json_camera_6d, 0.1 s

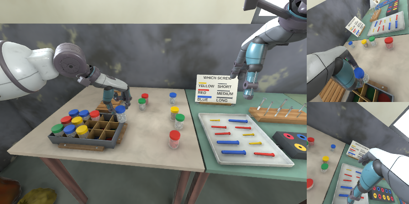R 269 -60 369, 0 84 55, 32 -52 79, 119, tips 21 -14 152, 30 130 154, 6 130 155. L -146 27 538, 0 84 55, -77 35 -53, 22, tips 21 -27 153, 22 -85 155, 9 -54 80. Camera 458, 0 -84 -55
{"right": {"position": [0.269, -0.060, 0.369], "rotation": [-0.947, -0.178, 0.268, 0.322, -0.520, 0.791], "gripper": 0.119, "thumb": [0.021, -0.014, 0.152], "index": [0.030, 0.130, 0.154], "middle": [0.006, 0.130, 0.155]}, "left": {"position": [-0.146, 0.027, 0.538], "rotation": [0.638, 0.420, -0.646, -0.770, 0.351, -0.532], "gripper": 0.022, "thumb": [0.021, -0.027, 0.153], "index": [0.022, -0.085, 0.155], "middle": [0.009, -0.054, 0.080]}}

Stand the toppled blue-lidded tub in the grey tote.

{"right": {"position": [0.269, -0.060, 0.369], "rotation": [-0.946, -0.178, 0.270, 0.323, -0.520, 0.791], "gripper": 0.119, "thumb": [0.021, -0.014, 0.152], "index": [0.030, 0.130, 0.154], "middle": [0.006, 0.130, 0.155]}, "left": {"position": [-0.199, 0.021, 0.532], "rotation": [0.637, 0.419, -0.647, -0.770, 0.346, -0.536], "gripper": 0.007, "thumb": [0.022, -0.046, 0.149], "index": [0.025, -0.068, 0.150], "middle": [0.009, -0.056, 0.079]}}
